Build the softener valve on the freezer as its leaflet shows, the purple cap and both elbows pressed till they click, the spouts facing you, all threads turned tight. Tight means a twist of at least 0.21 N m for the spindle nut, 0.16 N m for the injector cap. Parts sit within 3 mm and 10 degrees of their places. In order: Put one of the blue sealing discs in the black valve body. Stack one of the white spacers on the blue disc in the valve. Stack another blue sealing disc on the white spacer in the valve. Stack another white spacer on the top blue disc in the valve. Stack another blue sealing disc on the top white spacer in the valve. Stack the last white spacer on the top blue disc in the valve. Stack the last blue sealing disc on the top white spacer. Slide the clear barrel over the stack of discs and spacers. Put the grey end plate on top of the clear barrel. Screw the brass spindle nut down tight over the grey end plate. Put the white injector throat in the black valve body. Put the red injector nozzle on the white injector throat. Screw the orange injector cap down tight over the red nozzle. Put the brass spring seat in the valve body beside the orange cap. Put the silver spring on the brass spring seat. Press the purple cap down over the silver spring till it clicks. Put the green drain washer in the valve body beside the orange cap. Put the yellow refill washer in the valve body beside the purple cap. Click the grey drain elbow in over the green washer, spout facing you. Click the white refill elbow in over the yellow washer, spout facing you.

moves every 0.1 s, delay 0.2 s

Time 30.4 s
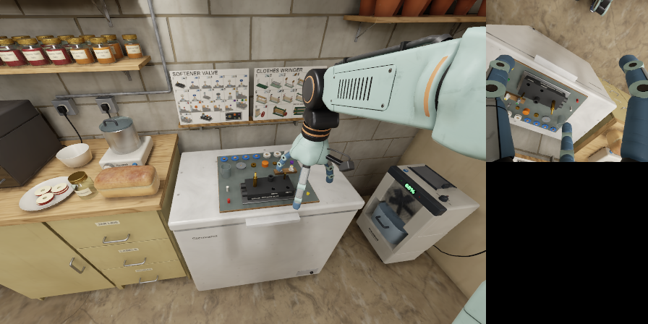C539 R540597344500600500401500483142t500418647i571541647m429541647e551515260

hold
B503500500
B512501499
B525502499
B537503498
B548503498
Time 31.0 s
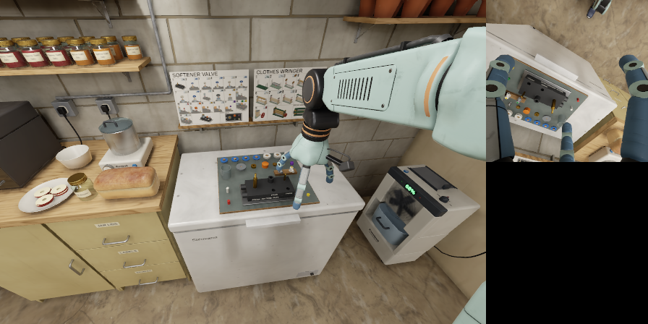C539 R540597344500600500401500483142t500418647i571541647m429541647e550515261

B556504497
B561504497
B563504497
B564504497
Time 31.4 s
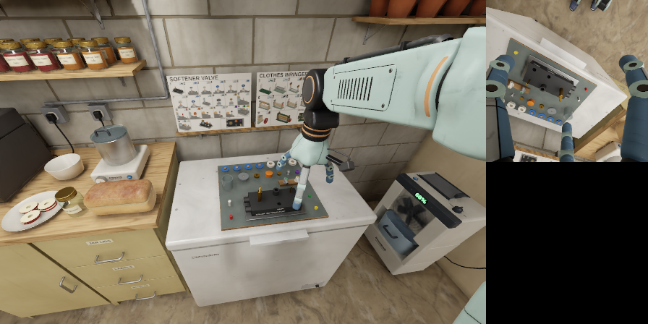C539 R540597344500600500401500483142t500418647i571541647m429541647e550515260

B562504497
B559504497
B551504497
B543503498
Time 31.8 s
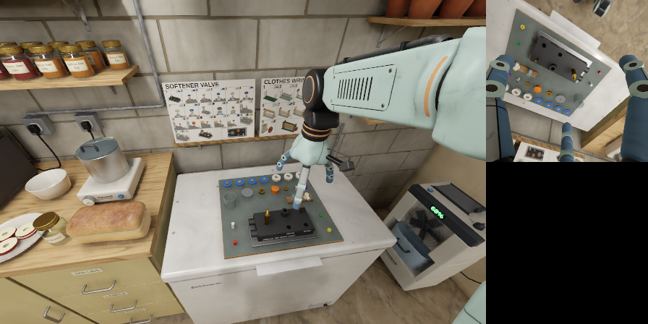C539 R540597344500600499401500483142t500418647i571541647m429541647e551515259

B533502498
B521502499
B509501500
hold
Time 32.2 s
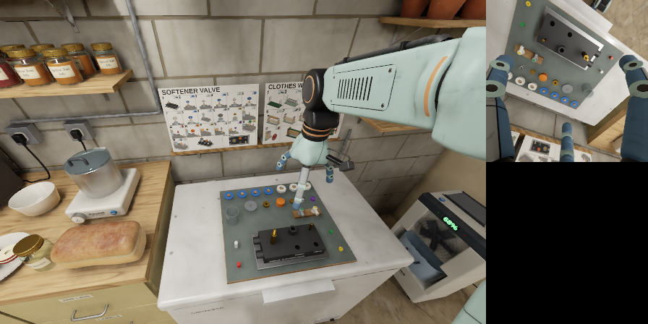C540 R540597343500600499401500483142t500418647i571541647m429541647e551515259

hold
hold
hold
hold
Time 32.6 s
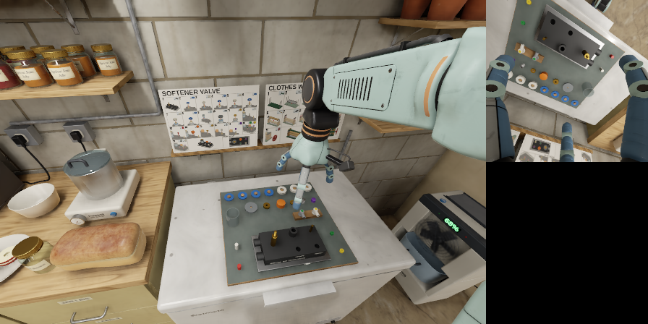C539 R540597344500600500401500483142t500418647i571541647m429541647e550515260

hold
hold
R499503504t500511500i491495500m509495500
R498507509500501500500t500512500i490494500m510494500
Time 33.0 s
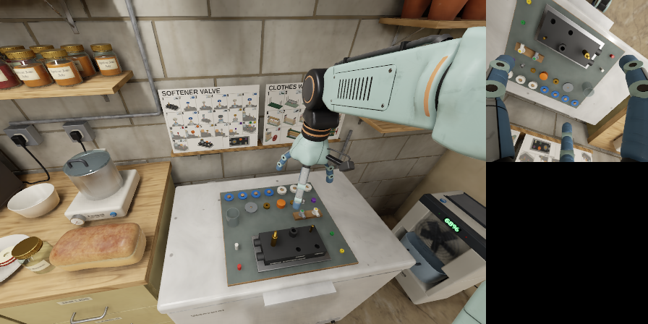C539 R540597344500600500401500483142t500418647i571541647m429541647e551515260

R498512515500502500500t500511499i491495499m509495499
R497516520500503500500t500507499i491495499m509495499
R496519524500504500500t500506500i490494500m510495500
R496521526500506500500t500505500i489494500m511494500
